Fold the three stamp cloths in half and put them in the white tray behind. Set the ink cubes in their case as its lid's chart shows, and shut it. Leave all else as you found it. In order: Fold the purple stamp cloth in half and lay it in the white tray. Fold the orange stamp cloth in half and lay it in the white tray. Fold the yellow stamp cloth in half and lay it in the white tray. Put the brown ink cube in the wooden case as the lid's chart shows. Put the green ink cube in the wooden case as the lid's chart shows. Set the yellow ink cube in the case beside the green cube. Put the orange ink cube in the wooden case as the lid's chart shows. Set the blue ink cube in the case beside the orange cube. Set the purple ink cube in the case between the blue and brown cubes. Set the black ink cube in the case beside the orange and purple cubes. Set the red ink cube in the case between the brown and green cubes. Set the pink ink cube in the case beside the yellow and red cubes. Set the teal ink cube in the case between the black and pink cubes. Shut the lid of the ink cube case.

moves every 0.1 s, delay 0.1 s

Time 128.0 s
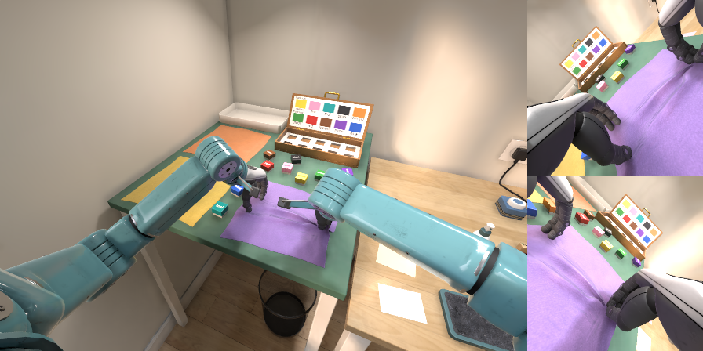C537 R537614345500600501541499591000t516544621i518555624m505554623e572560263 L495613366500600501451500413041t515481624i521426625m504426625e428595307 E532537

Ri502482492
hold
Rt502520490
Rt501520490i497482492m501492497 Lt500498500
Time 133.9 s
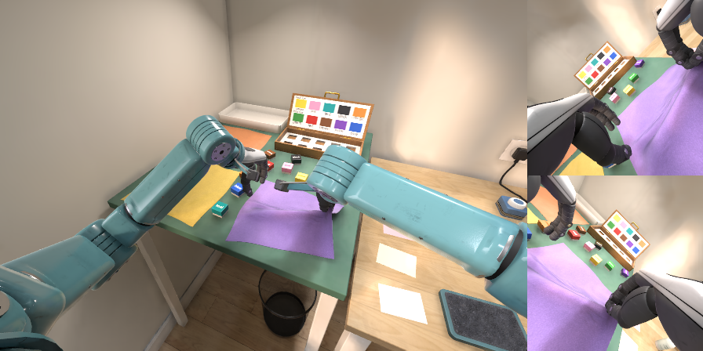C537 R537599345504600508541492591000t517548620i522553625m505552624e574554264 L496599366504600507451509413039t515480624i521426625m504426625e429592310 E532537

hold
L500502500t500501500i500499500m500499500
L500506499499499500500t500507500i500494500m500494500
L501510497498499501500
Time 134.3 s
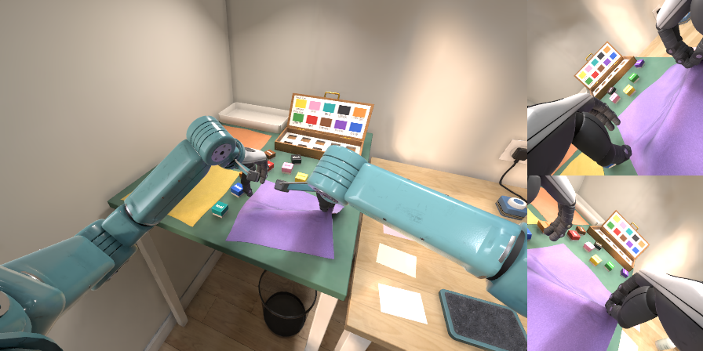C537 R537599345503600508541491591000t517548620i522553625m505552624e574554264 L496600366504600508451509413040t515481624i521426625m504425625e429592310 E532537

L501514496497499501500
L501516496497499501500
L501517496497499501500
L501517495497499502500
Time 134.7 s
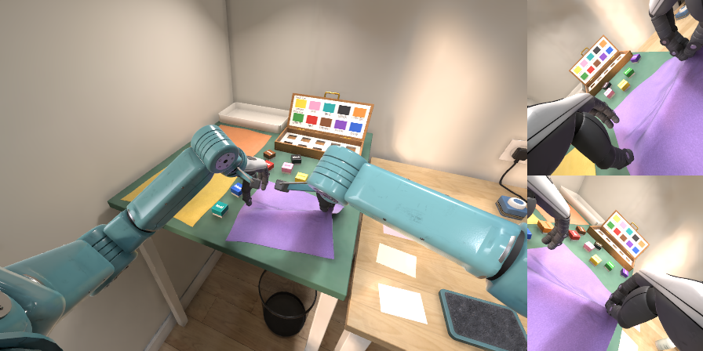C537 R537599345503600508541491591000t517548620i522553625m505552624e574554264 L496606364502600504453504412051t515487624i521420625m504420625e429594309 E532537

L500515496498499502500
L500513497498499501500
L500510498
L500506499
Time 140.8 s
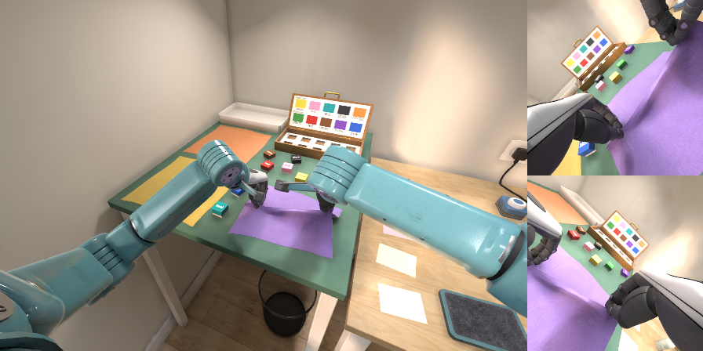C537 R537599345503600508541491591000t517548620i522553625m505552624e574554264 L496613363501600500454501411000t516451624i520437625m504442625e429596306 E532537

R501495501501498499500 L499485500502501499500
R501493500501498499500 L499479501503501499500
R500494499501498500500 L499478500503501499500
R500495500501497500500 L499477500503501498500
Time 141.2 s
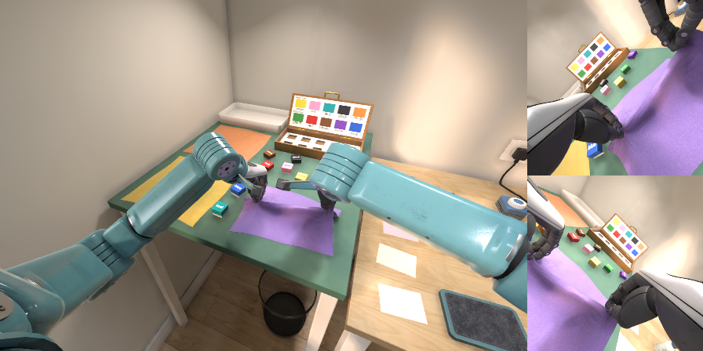C537 R537597345504599509539490592000t517548620i522553625m505552624e575553263 L496607363502600504453504412000t516451624i520437625m504443625e428595307 E532537

R500494500501497499500e503494500 L499478500503501498500
R500494500501498499500e503493500 L499478501503501498500
R500494501501498500500 L499479501503501498500
R501491502502498500500 L500482501503501498500
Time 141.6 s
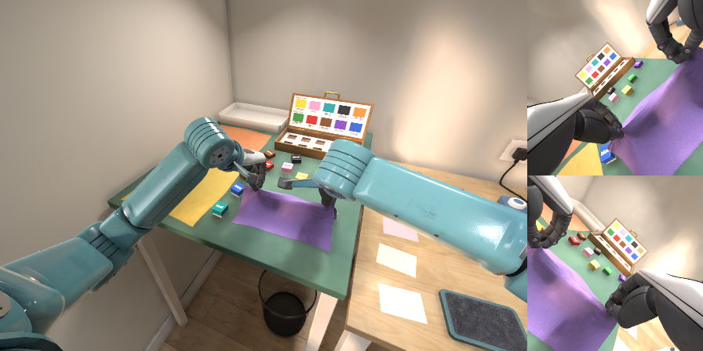C537 R537595345505599511535488593000t517548620i522553625m505552624e577551263 L496597363505600508452509413000t516451624i520437625m504443625e428593309 E532537

R501487502503499499500 L501483502504501498500
R502484502504500498500 L501482503505500498500
R502482503505500498500 L501481503505500497500
R502480504506499498500 L501479503506500497500
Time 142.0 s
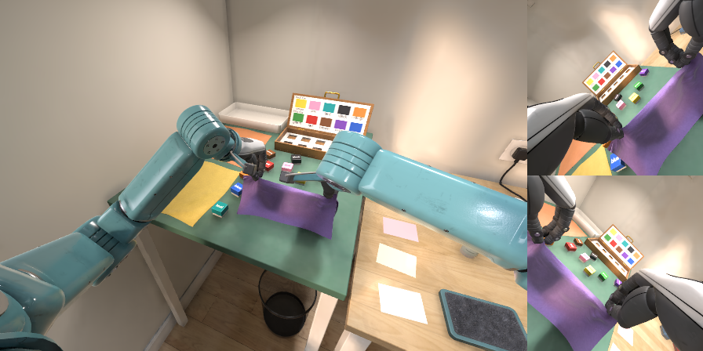C537 R538589346506599516534483593000t517548620i522553625m505552624e578549263 L496590364508599514452516414000t516451624i520437625m504443625e428591311 E532537

R501480504506499498500 L502479504506500497500
R501480504506500498500 L502479504506500497500
R502481504506500498500 L502480503505500497500
R502483503505499498500 L501482503505500497500
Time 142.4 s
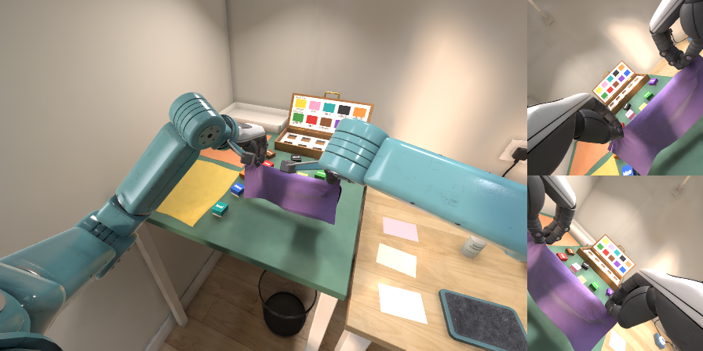C537 R539580348509596525532474591000t517548620i522553625m505552624e579546263 L497581366512597523453526416000t516451624i520437625m504443625e429589313 E532537

R502486502504499499500 L501485503504500497500
R501492501502500499500e500493500 L500491502
hold
R499500501
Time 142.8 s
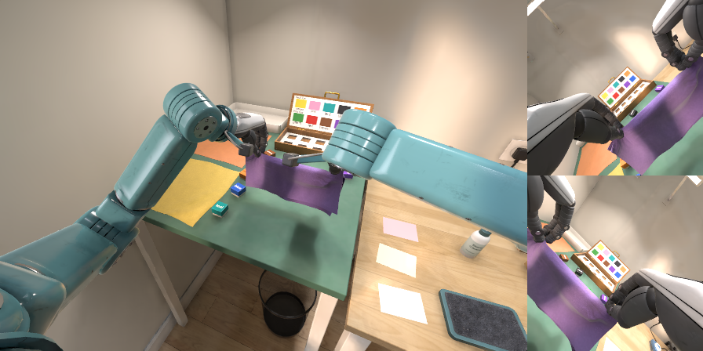C537 R539576350511595529531469590000t517548620i522553625m505552624e580544262 L497576367515595527454531417000t516451624i520437625m504443625e429587314 E532537

hold
hold
hold
Le508506498
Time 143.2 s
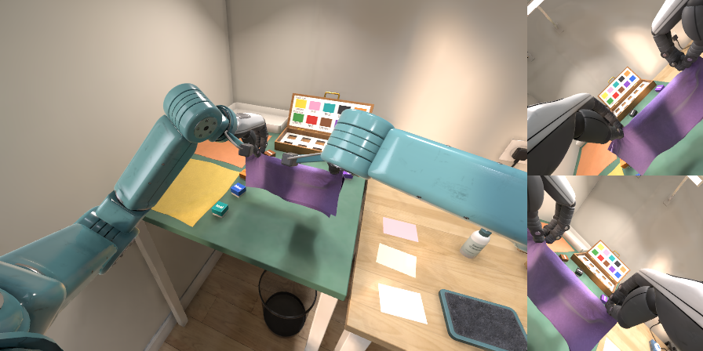C537 R539576350511595529531469590000t517548620i522553625m505552624e580543262 L497576367515595527454531417000t516451624i520437625m504443625e429587314 E532537

Le520515495
L501500500e530519492
Le534518491
Le535516490
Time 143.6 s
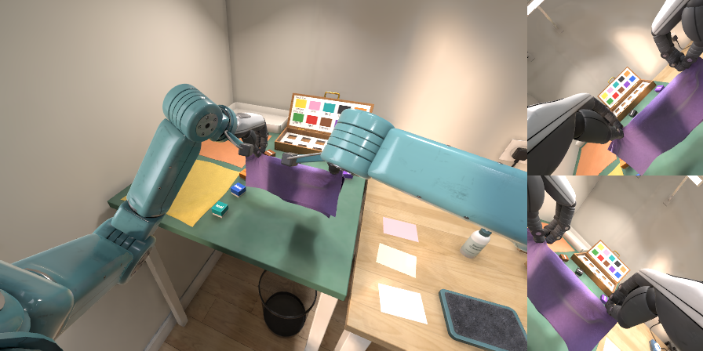C537 R539576350511595529531469590000t517548620i522553625m505552624e580543262 L497576367516595527453531417000t516451624i520437625m504443625e437592312 E532537

Le535514489
Le535511489
Le527507492
L500500500
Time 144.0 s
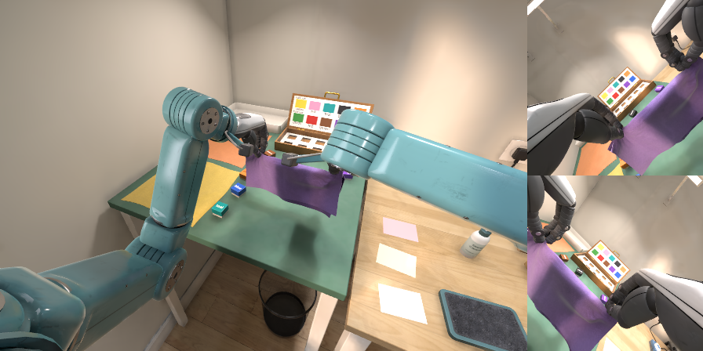C537 R539576350511595529531469590000t517548620i522553625m505552624e580543262 L497576367516595526453531417000t516451624i520437625m504443625e452598308 E532537

hold
hold
hold
hold
R507499497502501500500 L507498499502500499500
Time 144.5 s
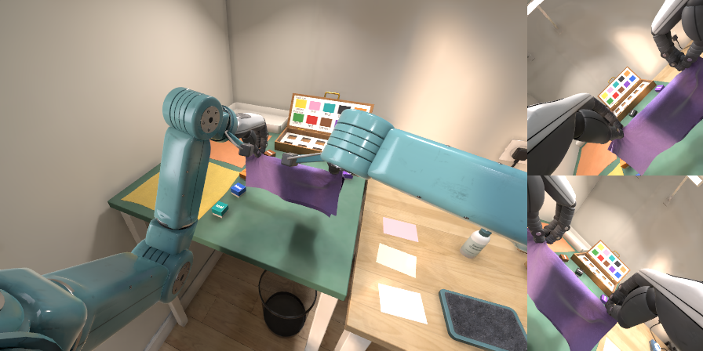C537 R539576350510595529531469590000t517548620i522553625m505552624e580543262 L497576367515595527453531417000t516451624i520437625m504443625e455599307 E532537

R513497494503502499500 L515496498504501498500
R518495491504502498500 L522495497504502498500
R520494490505502497500 L524495498505502497500
R521494490506503497500 L525495498505502497500
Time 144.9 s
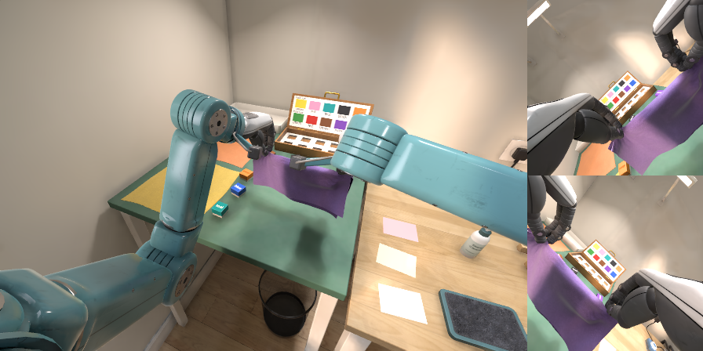C537 R544574348512594533533465588000t517548620i522553625m505552624e584543260 L503574367518594530453535419000t516451624i520437625m504443625e457599306 E532537

R522495490506504498500e519498489 L527494497505502497500e506500499
R524494489506504498500 L528493497506502496500e502499502
R524493489506503497500 L528494497506502496500e504500500
R523494489506503497500 L528494497506502496500e508500498
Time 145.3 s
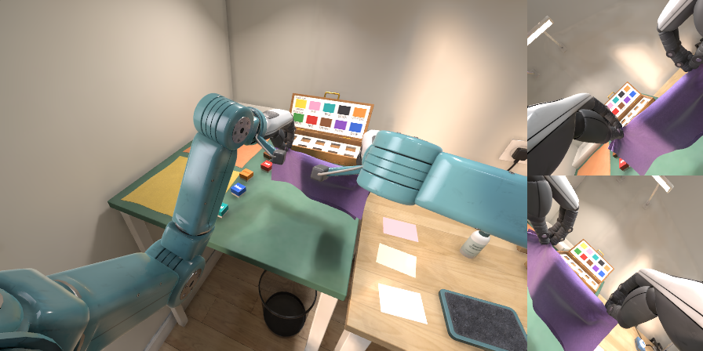C537 R553572343518590540535456583000t517548620i522553625m505552624e592543256 L514572366523590537453543423000t516451624i520437625m504443625e460599306 E532537

R523494489506504497500 L528493497506503496500e506498500
R522494490505504498500 L526494498506503496500e501497503
R520495491505503498500 L524495498505502497500e503497502
R518495492504502498500 L521495498504501497500e506498500
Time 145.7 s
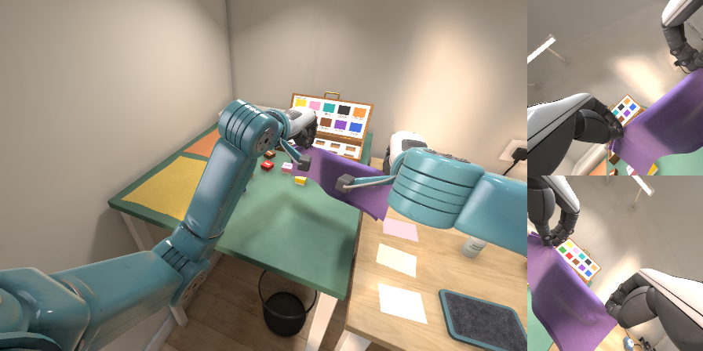C537 R563569339523585547537448577000t517548620i522553625m505552624e600543250 L526569365529585543453552429000t516451624i520437625m504443625e462598306 E532537

R515496493503502498500 L518496498504501497500e503498501
R509497496 L510498499e499498502
R503499499501501499500 L503499500e499499502
R500500500 L500500500500501500500e500500501
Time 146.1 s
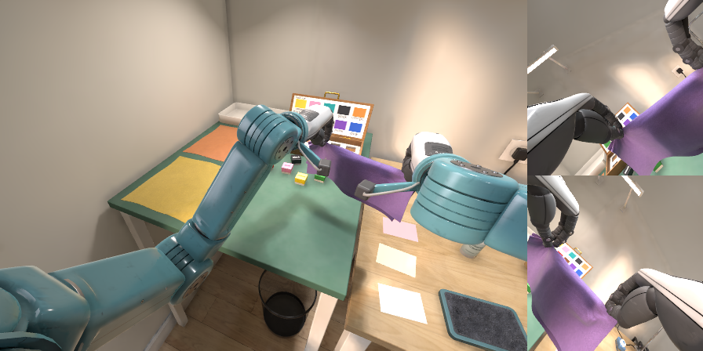C537 R570567336526582550538443573000t517548620i522553625m505552624e604543247 L534567364532582547454557433000t516451624i520437625m504443625e463597307 E532537

hold
L500500500
hold
hold
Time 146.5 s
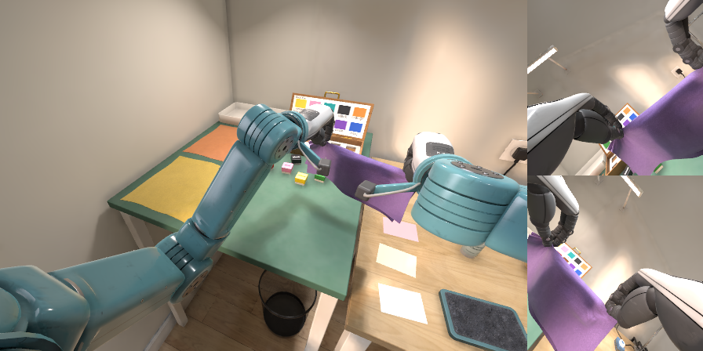C537 R570567336527582551538443572000t517548620i522553625m505552624e604543246 L534567364533582547453557433000t516451624i520437625m504443625e463597307 E532537

hold
hold
hold
hold
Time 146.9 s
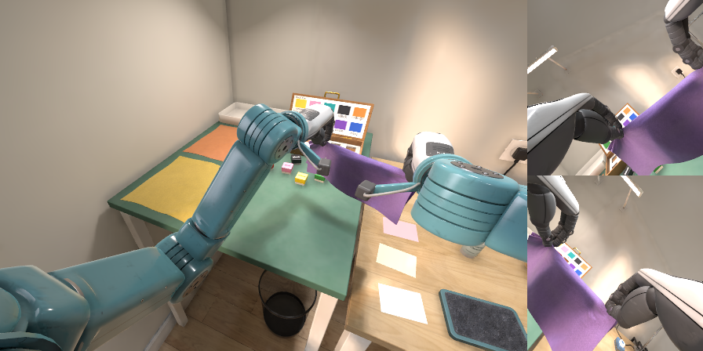C537 R570567336527582551538443572000t517548620i522553625m505552624e604543247 L534567364533582547453557433000t516451624i520437625m504443625e464597307 E532537

hold
hold
hold
hold
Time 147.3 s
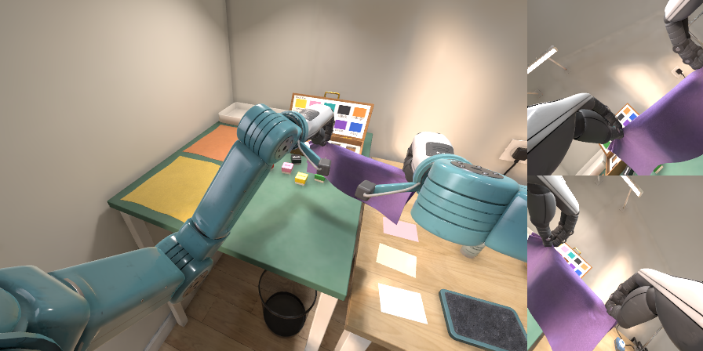C537 R570567336527582551538443572000t517548620i522553625m505552624e604543247 L534567364533582547453557433000t516451624i520437625m504443625e464597307 E532537

hold
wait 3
Le506502495
Le514505489
Le517506487
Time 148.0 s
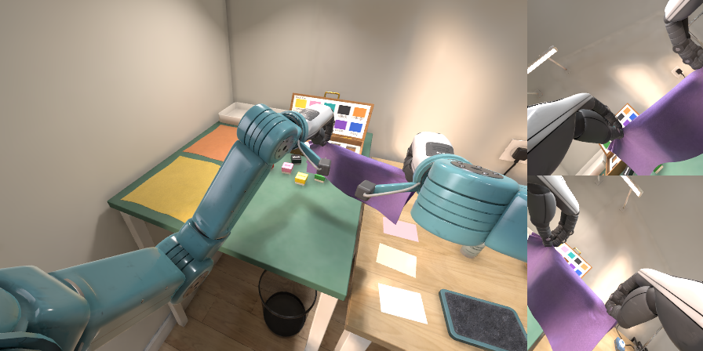C537 R570567336527582551538443572000t517548620i522553625m505552624e604543246 L534567364533582547453558433000t516451624i520437625m504443625e464597306 E532537

hold
hold
hold
hold
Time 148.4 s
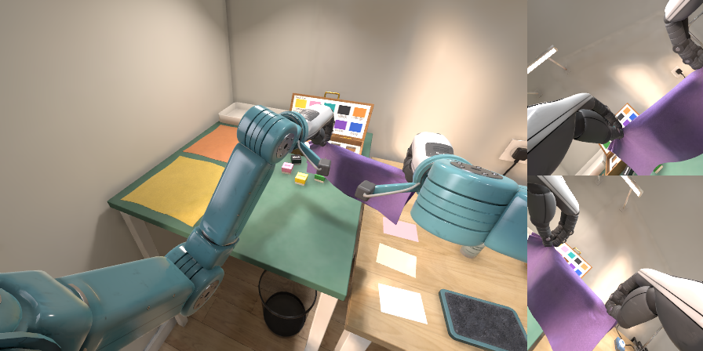C537 R570567336527582551538443572000t517548620i522553625m505552624e604543247 L534567364533582547453557433000t516451624i520437625m504443625e469599303 E532537

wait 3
B501502501
B504509506
B509520513
B515531520
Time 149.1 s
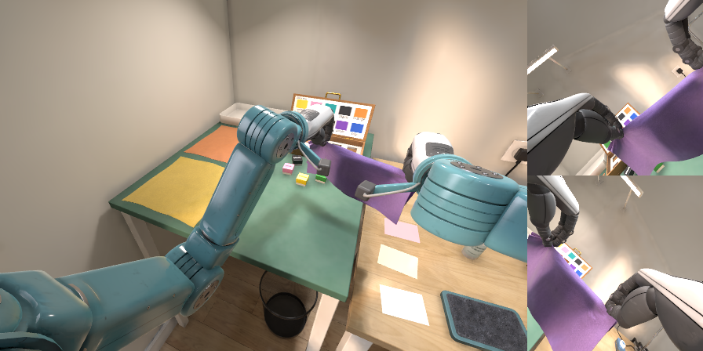C537 R570567336527582551538443572000t517548620i522553625m505552624e603543247 L534567364533582547453558433000t516451624i520437625m504443625e468599304 E532537

B519540526
B522548531
B524554534
B525557536
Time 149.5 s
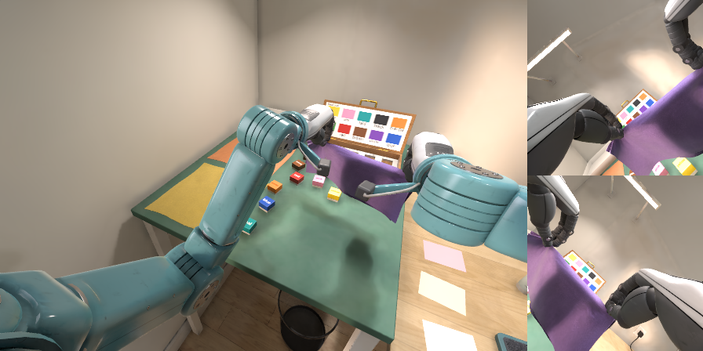C537 R570567336527582551538443572000t517548620i522553625m505552624e603543247 L534567364533582547453557433000t516451624i520437625m504443625e468599303 E532537

B525557537
B525556536
Rt502520490 B523552534
B521546530
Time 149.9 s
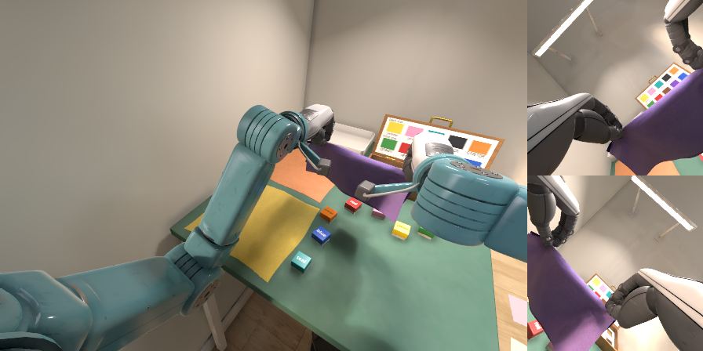C537 R570567336527582551538443573000t517548620i522553625m505552624e604543247 L534567364533582547453557433000t516451624i520437625m504443625e469599303 E532537

B518539525
Rm500492496 B514530519
B509519513
B504508506
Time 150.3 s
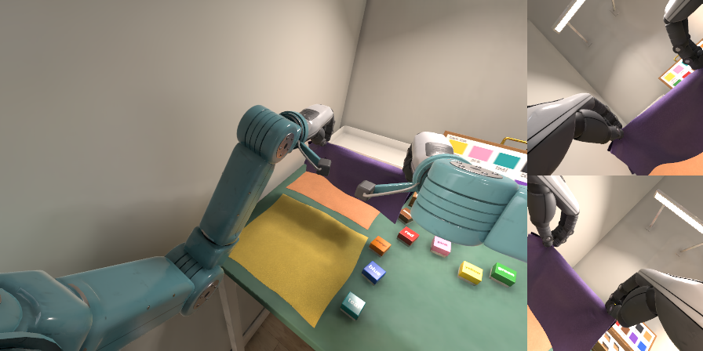C537 R570567336527582550538443573000t516548621i522553625m504552624e604543246 L534567364533582547453557433000t516451624i520437625m504443625e469599303 E532537

hold
hold
hold
hold
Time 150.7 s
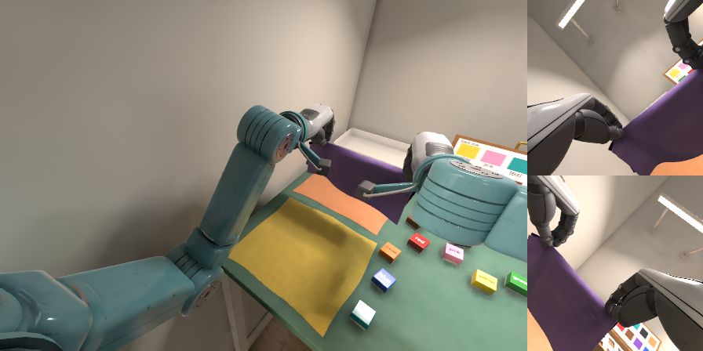C537 R570567336527582551538443572000t516548621i522553625m503552624e604543247 L534567364533582547453558433000t516451624i520437625m504443625e468599303 E532537

hold
hold
E498500
E481501
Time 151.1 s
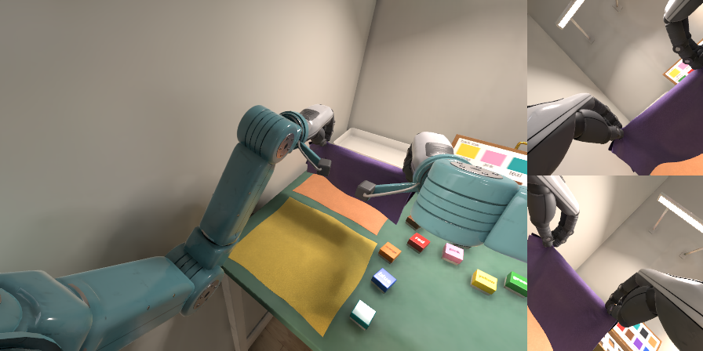C537 R570567336527582551538443572000t516548621i522553625m503552624e604543247 L534567364533582547453557433000t516451624i520437625m504443625e469599303 E532537

E452504
E421507
E402509
E402509
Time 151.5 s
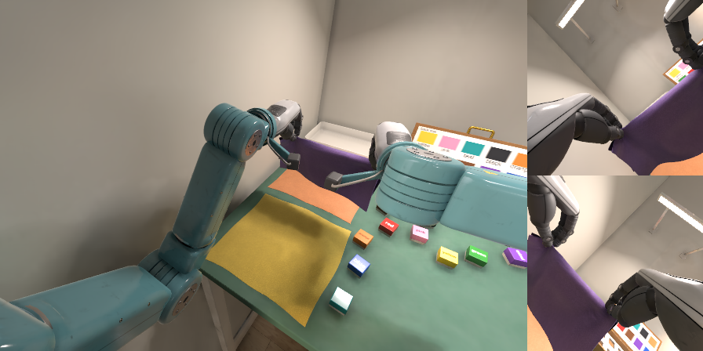C538 R550567346518582554526443578000t516548621i522553625m503552624e599543264 L510567368525582552465557426000t516451624i520437625m504443625e456599297 E522538

E423507
hold
hold
hold
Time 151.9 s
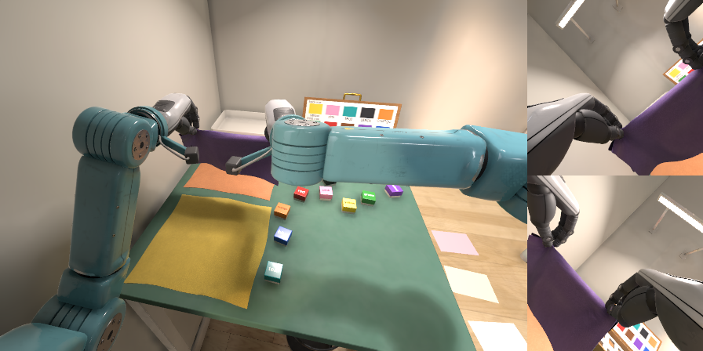C540 R505566356498582557497443582000t516548621i522553625m503552624e579542296 L460566362505582557493557418000t516451624i520437625m504443625e434598277 E501540

hold
hold
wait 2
R500501510501500500500 L500501510501500500500e493496503
R500502520502500500500 L501502520502500500500e486491507
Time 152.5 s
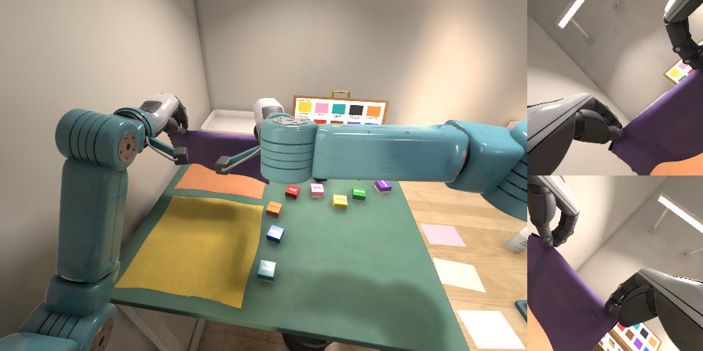C540 R502566356497582557495443582000t516548621i522553625m503552624e578542298 L457566361503582557495557418000t516451624i520437625m504443625e433598275 E500540

R500503527502500500500 L501503528502500500500e482487509
R501503530503500500500 L500503531503500500500e487487510
R501503533503501500500t503520489 L500502533504500499500e497488510
R501504535503501501500 L499502536504500500500e497486511
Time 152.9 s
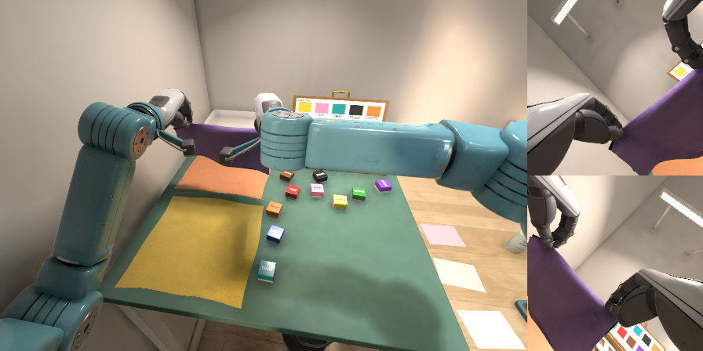C540 R502567365497580559495441580000t516548621i522553625m503552624e576543298 L457567370503581559495559420000t516451624i520437625m504443625e427593279 E500540

R499504536504500501500 L499504537503500500500e496483513
R499500499500500500500 L499500500500500500500
hold
hold
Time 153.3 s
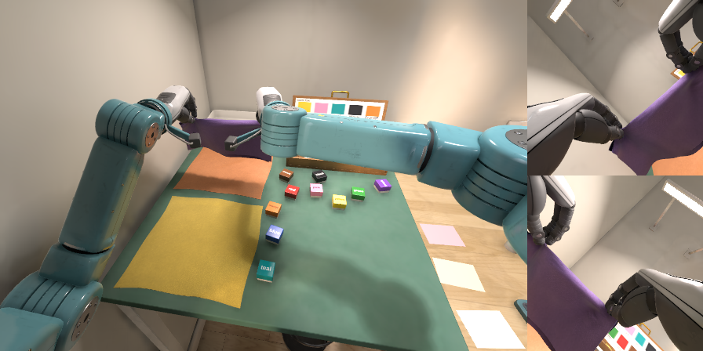C540 R502568376497579562496438578000t516548621i522553625m503552624e572544299 L457568379504579561495561421000t516451624i520437625m504443625e427591281 E500540

hold
hold
hold
hold
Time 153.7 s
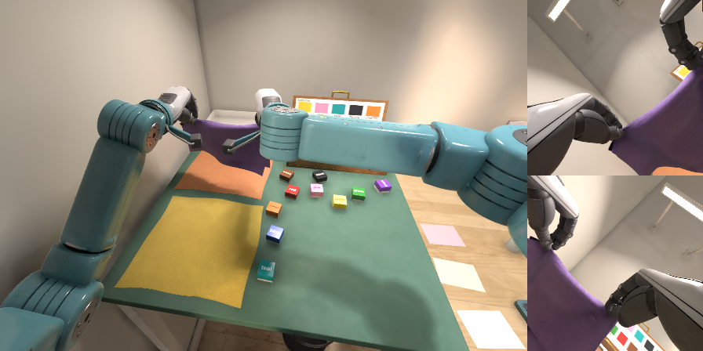C540 R502567374497579561496438579000t516548621i522553625m503552624e573544299 L458568379504579561495561421000t516451624i520437625m504443625e427591281 E500540

B501499500
B508495502
B521489504
B534482507
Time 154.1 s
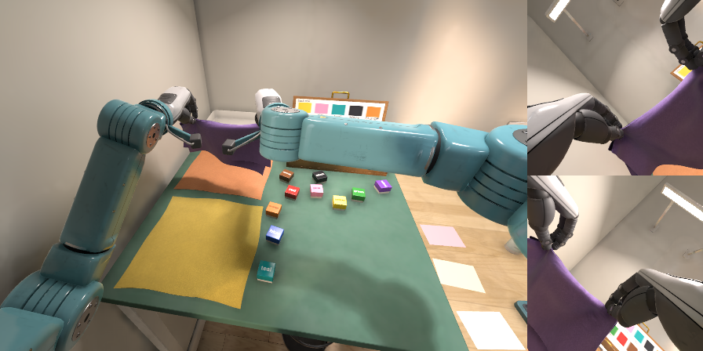C540 R502567374497579562496438579000t516548621i522553625m503552624e574544299 L458568379504579561495561421000t516451624i520437625m504443625e428591282 E500540

B542478508
B542477508
B536481507
B524488505
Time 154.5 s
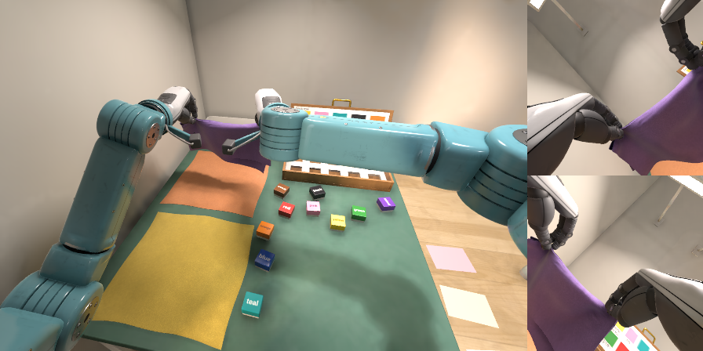C540 R502568374497579561496439579000t516548621i522553625m503552624e573544298 L458568379504579561495561421000t516451624i520437625m504443625e427591281 E500540

hold
hold
hold
hold
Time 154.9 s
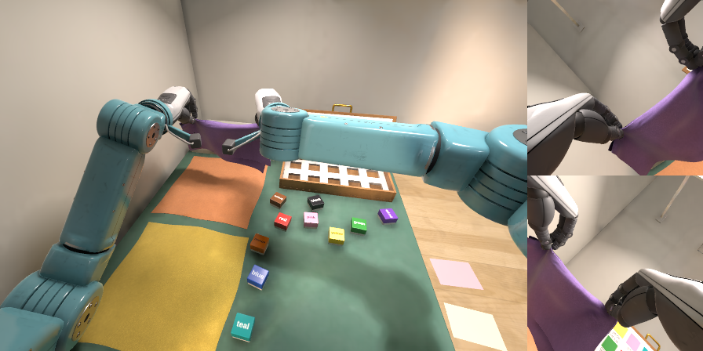C540 R502567374497579561496439579000t516548621i522553625m503552624e574544299 L458568379504579561495561421000t516451624i520437625m504443625e428591281 E500540

hold
hold
hold
hold
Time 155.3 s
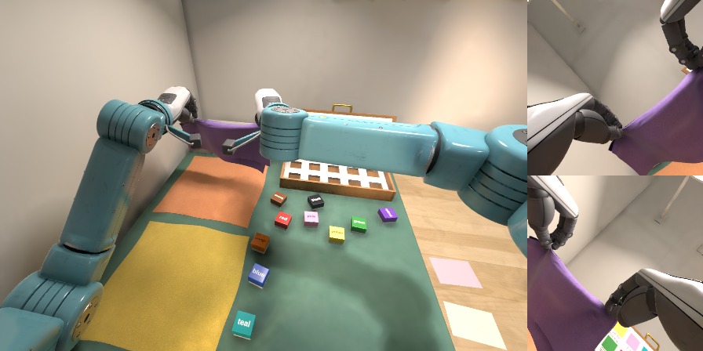C540 R502567374497579561496439579000t516548621i522553625m503552624e573544298 L458568379504579561495561421000t516451624i520437625m504443625e428591281 E500540

hold
hold
hold
hold
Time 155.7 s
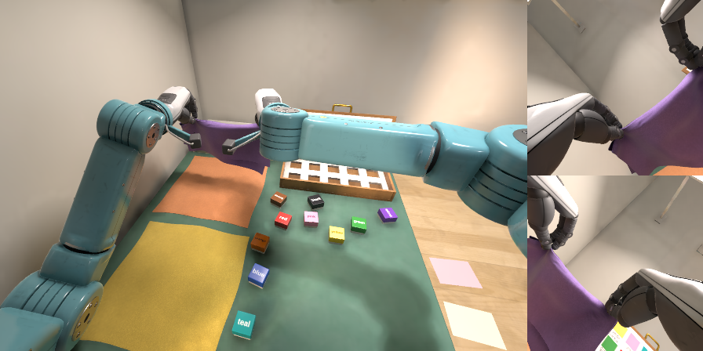C540 R502567374497579561496439579000t516548621i522553625m503552624e573544298 L458568379504579561495561421000t516451624i520437625m504443625e428591281 E500540

hold
hold
hold
hold
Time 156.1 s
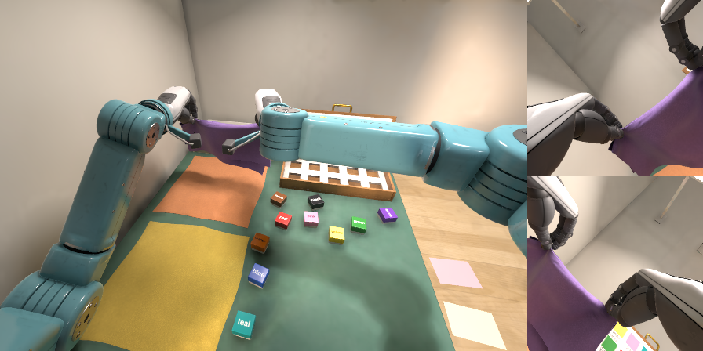C540 R502567374497579561496439579000t516548621i522553625m503552624e573544298 L458568379504579561495561421000t516451624i520437625m504443625e428591281 E500540

hold
hold
hold
hold
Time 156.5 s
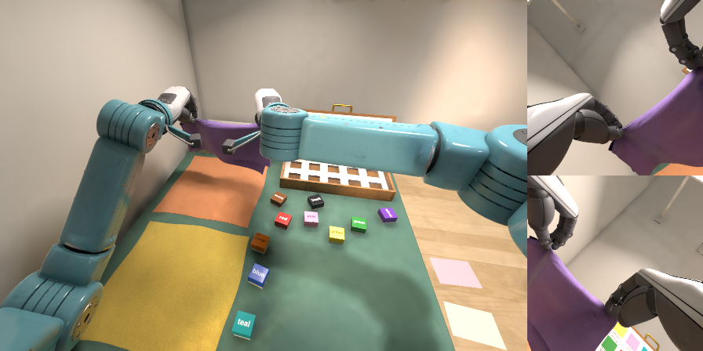C540 R502567374497579561496439579000t516548621i522553625m503552624e573544298 L458568379504579561495561421000t516451624i520437625m504443625e428591281 E500540

hold
hold
hold
hold
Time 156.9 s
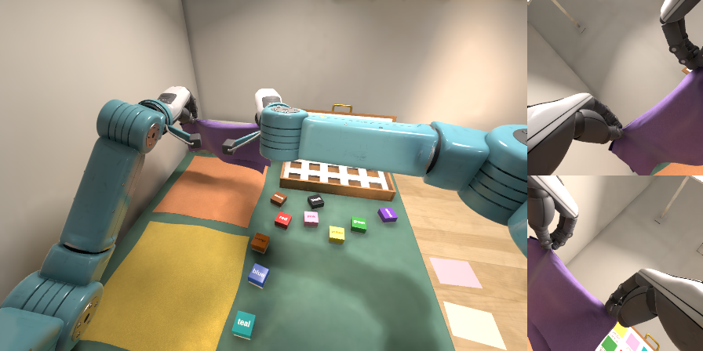C540 R502567374497579561496439579000t516548621i522553625m503552624e573544298 L458568379504579561495561421000t516451624i520437625m504443625e428591281 E500540

hold
hold
hold
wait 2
R503502512503500500500 L502501513504500500500e495494503
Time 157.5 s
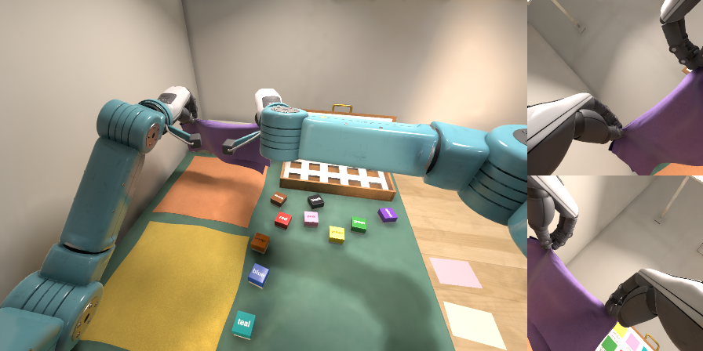C540 R502567374497579561496439579000t516548621i522553625m503552624e573544298 L458568379504579561495561421000t516451624i520437625m504443625e428591281 E500540

R506503524507501500500 L504502527507500500500e497491507
R507505530508502501500 L505503534509499499500e502490509
R507504528508501501500 L506502531509499499500e502489509
R505502517 L504500518e499492506
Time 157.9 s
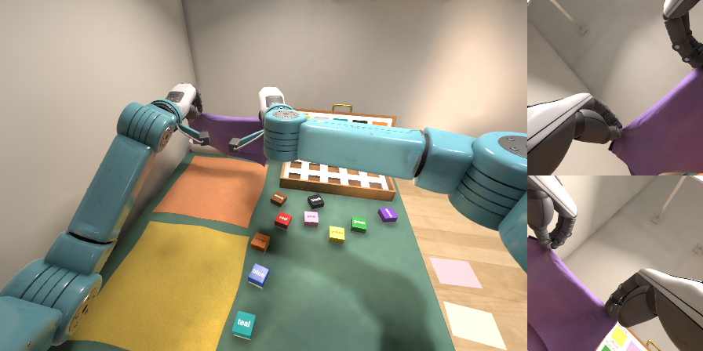C540 R504568382498574567497433574000t516548621i522553625m503552624e572546299 L459569388504574567496567426000t516451624i520437625m504443625e427588283 E500540

L501500506e499497502
R500500500501500500500
hold
L500500500
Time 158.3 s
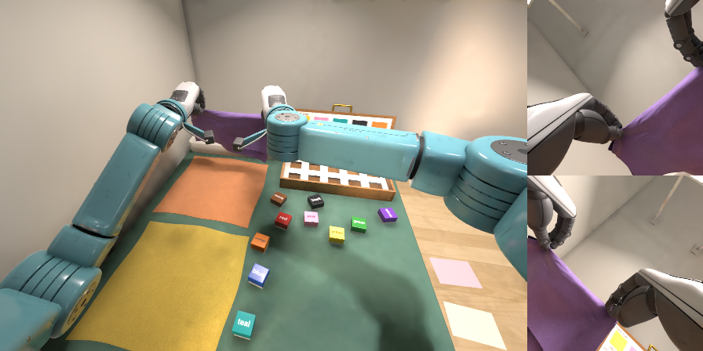C540 R505569387497571571498429571000t516548621i522553625m503552624e571548299 L460569393504571570496570429000t516451624i520437625m504443625e427585285 E500540

hold
hold
hold
hold
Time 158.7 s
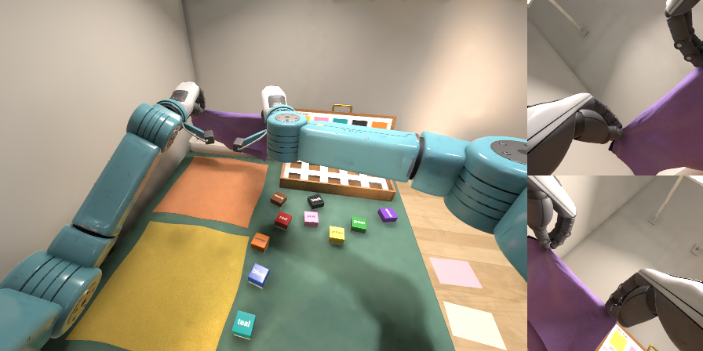C540 R505569387497571571498429571000t516548621i522553625m503552624e571548299 L460569393504571570496570429000t516451624i520437625m504443625e427585285 E500540

hold
hold
hold
hold
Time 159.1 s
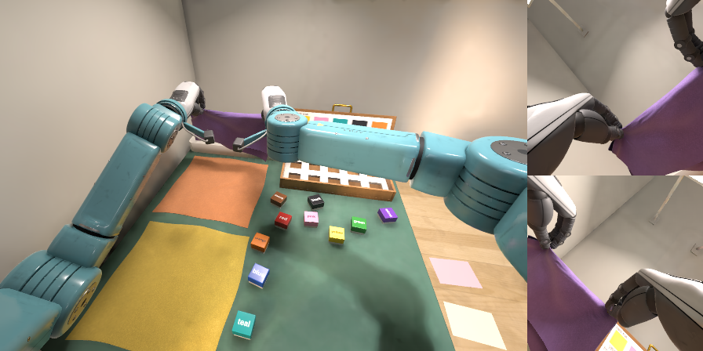C540 R505569387497571571498429571000t516548621i522553625m503552624e571548299 L460569393504571570496570429000t516451624i520437625m504443625e427585285 E500540

hold
hold
hold
hold
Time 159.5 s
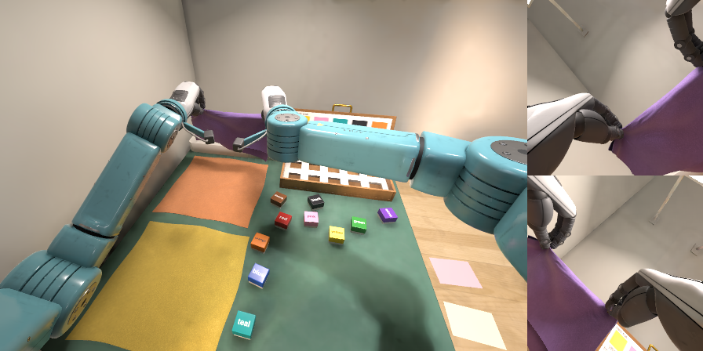C540 R505569387497571571498429571000t516548621i522553625m503552624e571548299 L460569393504571570496570429000t516451624i520437625m504443625e427585285 E500540

hold
hold
hold
hold
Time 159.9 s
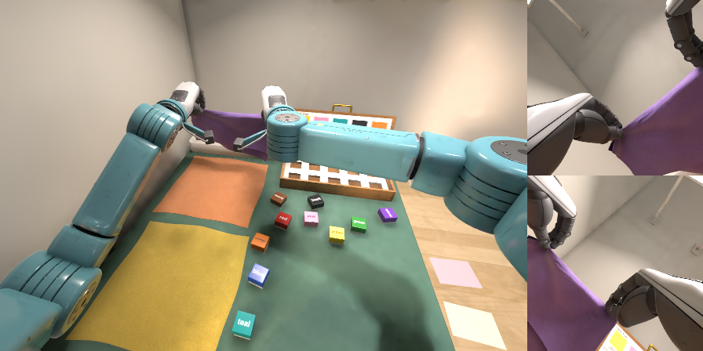C540 R505569387497571571498429571000t516548621i522553625m503552624e571548299 L460569393504571570496570429000t516451624i520437625m504443625e427585285 E500540

hold
hold
hold
hold
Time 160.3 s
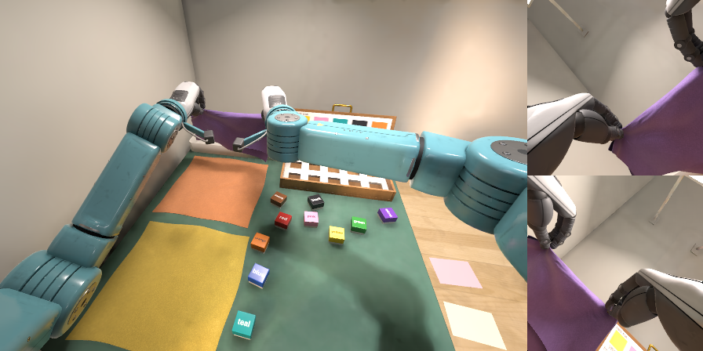C540 R505569387497571571498429571000t516548621i522553625m503552624e571548299 L460569393504571570496570429000t516451624i520437625m504443625e427585285 E500540

hold
hold
hold
Le507504498
Le517508497
